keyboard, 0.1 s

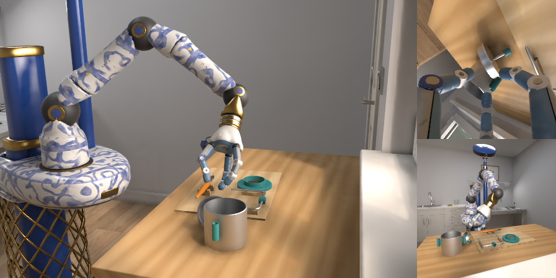R 19 390 1050, -22 76 -61, 94 33 7, 44, tips 0 -30 146, 26 15 147, -26 15 147. Base. Camera 496, -1 26 97, 100 2 0

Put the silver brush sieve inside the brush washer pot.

> a2 f6 s3
